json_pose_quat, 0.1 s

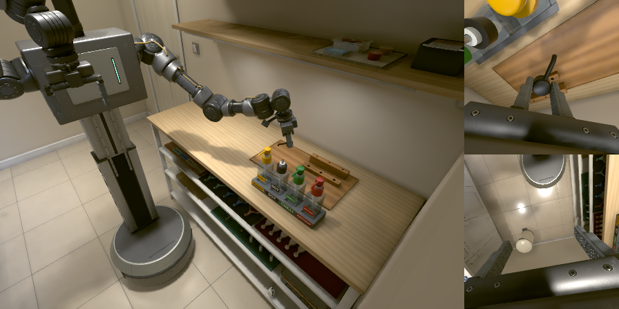R 374 -103 510, 0 0 -100, 0 100 0, 110. L 644 562 211, 21 18 -96, -72 69 -3, 30. Base. Camera 1139 -190 819, -61 51 -61, 66 75 -2
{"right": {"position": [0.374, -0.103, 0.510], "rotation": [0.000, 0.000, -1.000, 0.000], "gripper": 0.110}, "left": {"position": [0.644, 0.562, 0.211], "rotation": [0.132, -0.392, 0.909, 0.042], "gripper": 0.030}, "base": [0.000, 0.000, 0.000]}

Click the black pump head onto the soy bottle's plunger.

{"right": {"position": [0.373, -0.103, 0.510]}, "left": {"position": [0.665, 0.528, 0.224], "rotation": [0.095, -0.521, 0.848, 0.021], "gripper": 0.020}}
